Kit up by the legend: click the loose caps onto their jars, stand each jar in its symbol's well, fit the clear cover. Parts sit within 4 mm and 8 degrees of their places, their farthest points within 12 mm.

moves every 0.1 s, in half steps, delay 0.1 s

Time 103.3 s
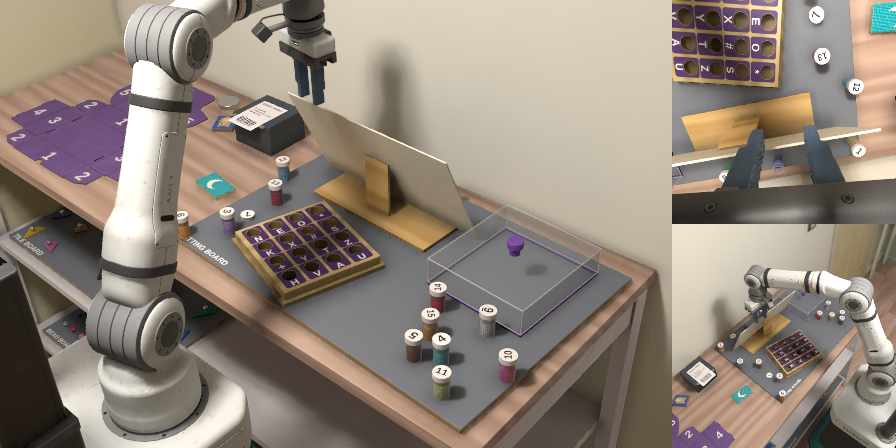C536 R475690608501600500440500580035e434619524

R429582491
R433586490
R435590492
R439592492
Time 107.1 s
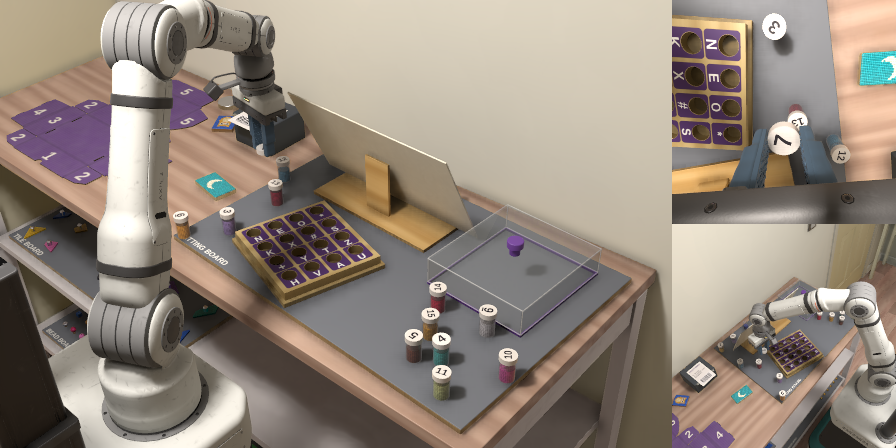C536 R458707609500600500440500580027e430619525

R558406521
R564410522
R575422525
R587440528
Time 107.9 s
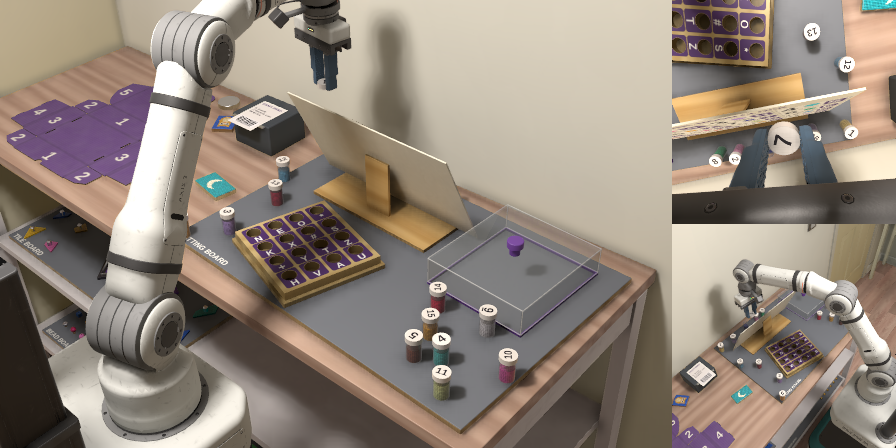C536 R494689621500600500439500580027e446630539

R587570530
R579578527
R575584525
R573586523
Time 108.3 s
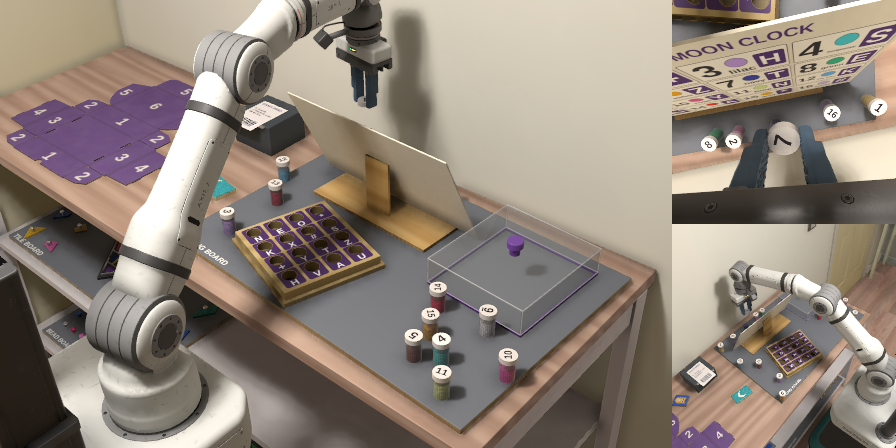C536 R509703626500600500439500580027e457643548

R566590522
R558594521
R544590516
R527578509
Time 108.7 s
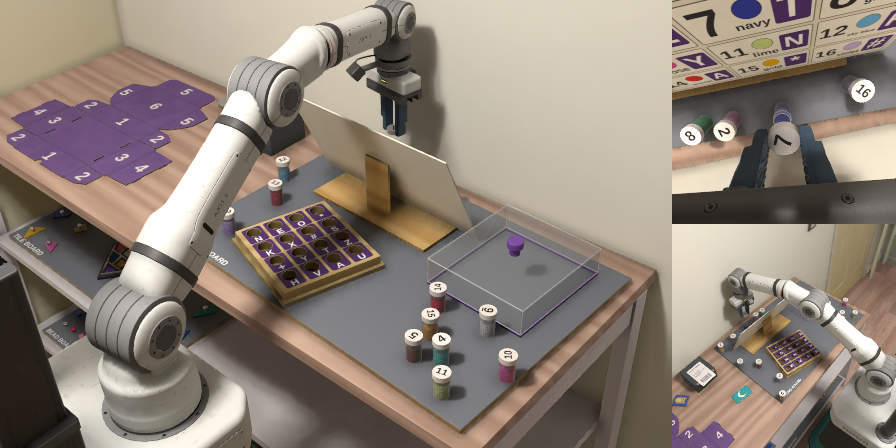C536 R521722630500600500439500580027e466658555

R514556503
R504532502
R500514500
hold
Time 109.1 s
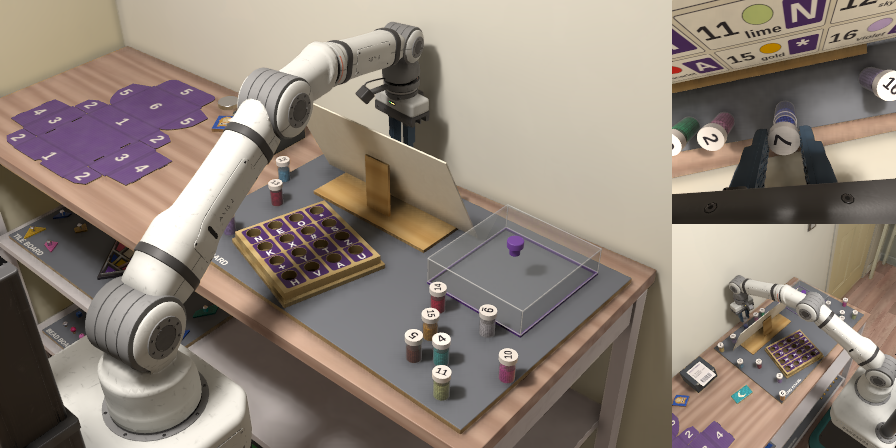C536 R523731631500600500439500580027e468661556

hold
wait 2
R500514500
R500530500
R498534500
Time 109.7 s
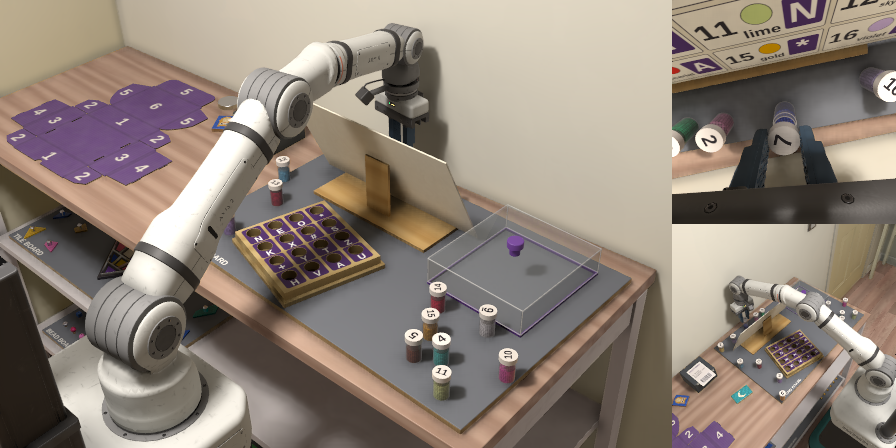C536 R523734630500600500439500580027e468662556

R500526500
R498524500
R500524500
R500522500
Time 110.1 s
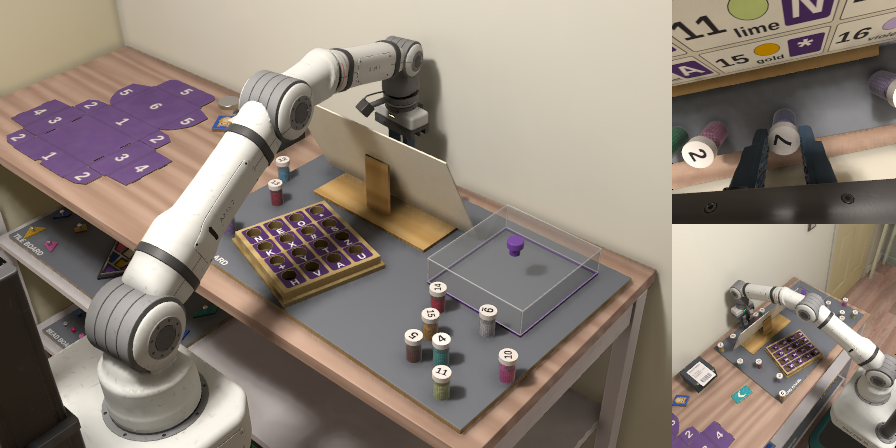C536 R522737631500600500439500580027e468662557

R500524500
R500514500
R500504500
R500502500
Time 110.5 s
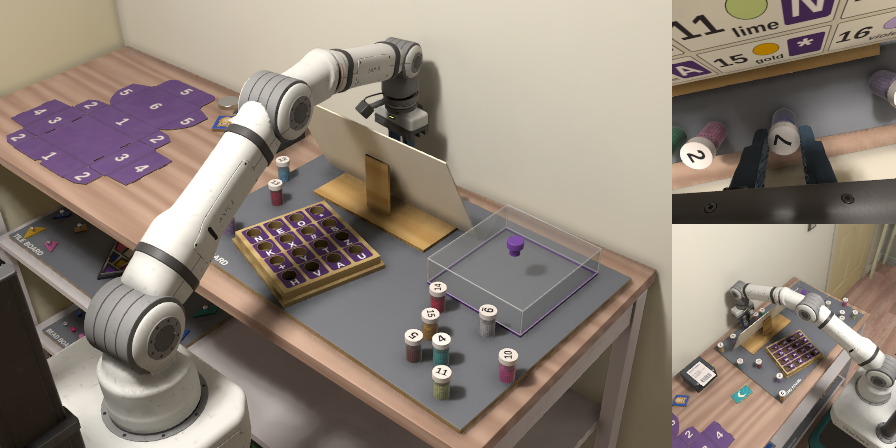C536 R522738631500600500439500580027e468662557

hold
hold
R500472500
R498440496
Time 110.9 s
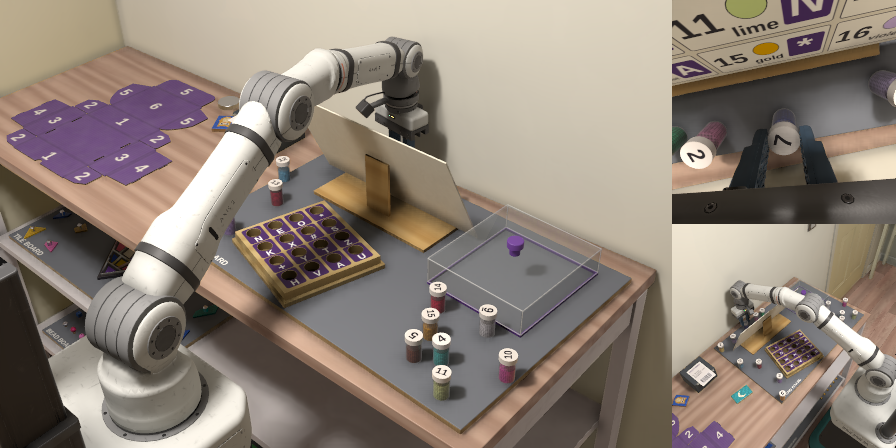C536 R523736631500600500439500580027e468662556

R491408487
R481398474
R474394462
R470396455
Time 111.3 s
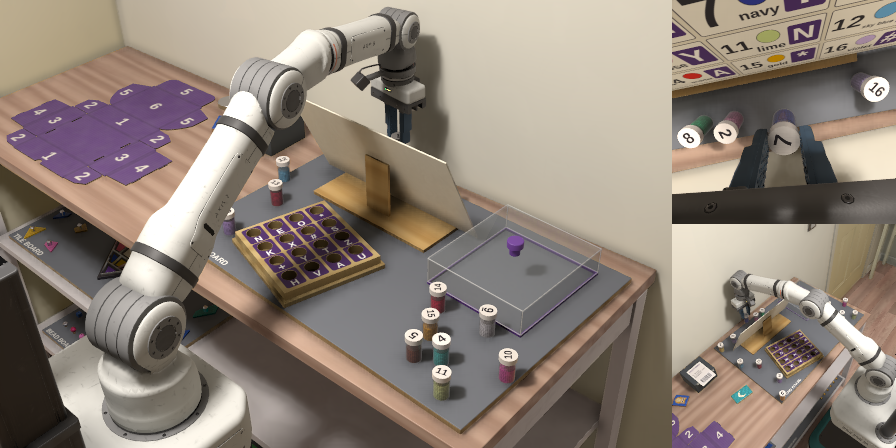C536 R519716626500600500439500580027e464651551

R467398453
R467400453
R465402451
R465402447
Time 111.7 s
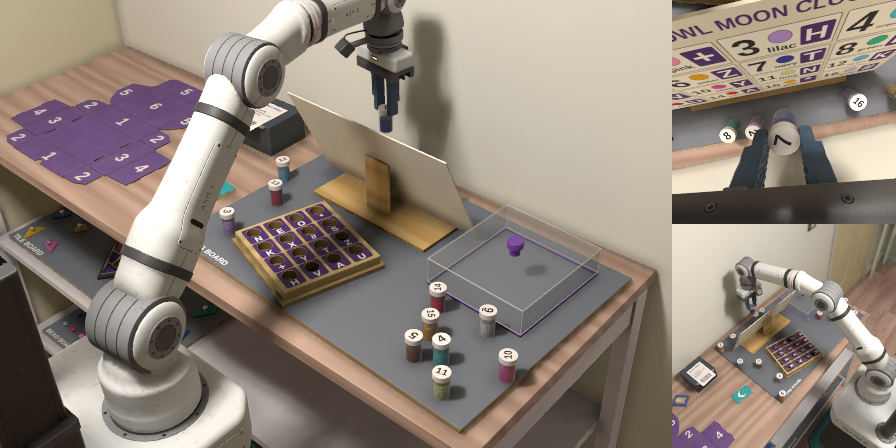C536 R513695616500600500439500580027e457637541

R460406443
R458412440
R451428430
R446446421
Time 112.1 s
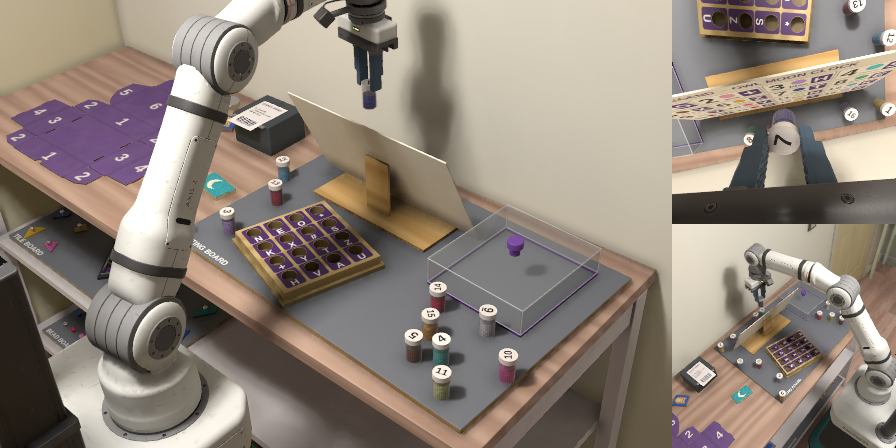C536 R503676601500600500439500580027e448625528

R442486415500502502500
R442524417
R449560426
R456580436
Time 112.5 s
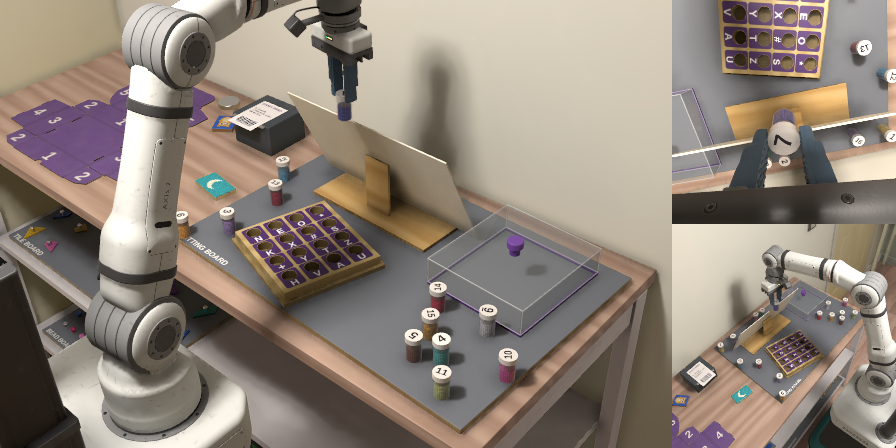C536 R492681587500600501440499580027e436615512

R463594445
R467598453
R470602459
R472604462
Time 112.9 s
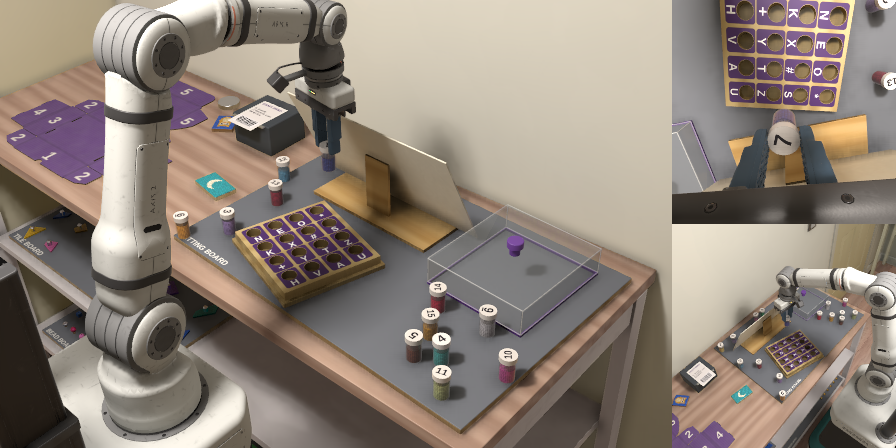C536 R485701576500600501440499580027e432613506

R477606466
R481604472
R486592479
R491572489
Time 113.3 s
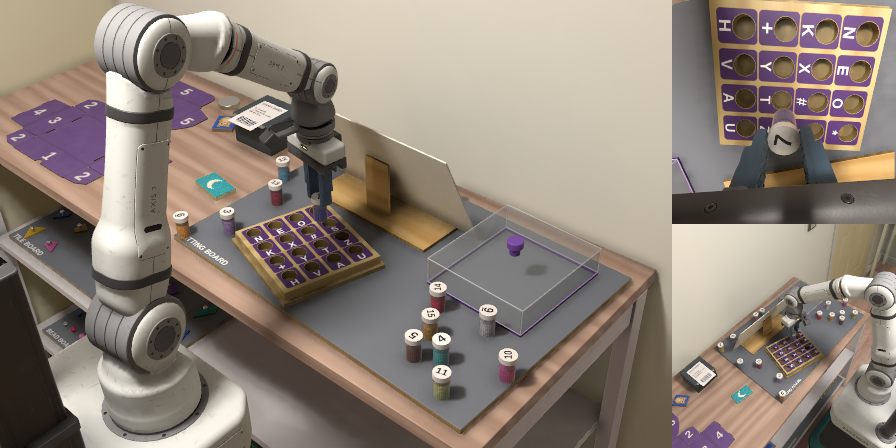C536 R481722570500600500440499580027e433614508

R498544496
R500522500
hold
hold
